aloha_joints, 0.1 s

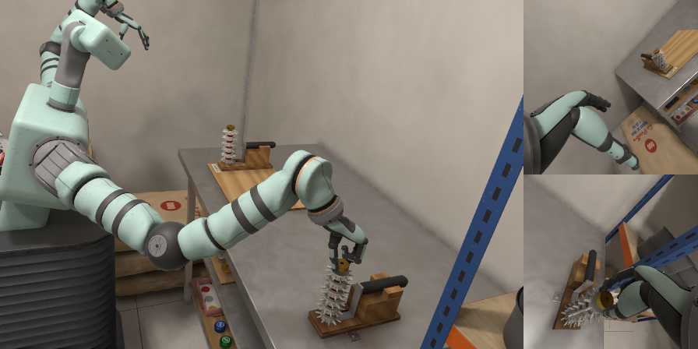R joints 62 67 16 67 74 -117 49, 598 -606 162, 0 0 -100, 86 -51 0, 4, tips 1 28 104, 26 51 105, 5 37 59. L joints -61 95 134 100 158 -134 67, 330 453 374, 0 0 -100, -100 0 0, 81, tips 13 10 103, 18 -89 104, 3 -89 105. Torso joints 117. Base. Camera 175 -1086 619, 39 82 -43, 92 -38 11
[-1.063, 1.658, 2.331, 1.744, 2.762, -2.331, 1.175, 1.00, 0.013, 0.010, 0.103, 0.018, -0.089, 0.104, 0.003, -0.089, 0.105, 1.074, 1.162, 0.278, 1.162, 1.289, -2.040, 0.861, 0.05, 0.001, 0.028, 0.104, 0.026, 0.051, 0.105, 0.005, 0.037, 0.059, 0.117, 0.000, 0.000, 0.000]

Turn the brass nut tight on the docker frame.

[-1.062, 1.658, 2.331, 1.744, 2.762, -2.331, 1.175, 1.00, 0.013, 0.010, 0.103, 0.018, -0.089, 0.104, 0.003, -0.089, 0.105, 1.074, 1.162, 0.278, 1.162, 1.289, -2.041, 0.861, 0.00, 0.011, 0.033, 0.102, 0.019, 0.045, 0.102, 0.005, 0.037, 0.058, 0.117, 0.000, 0.000, 0.000]
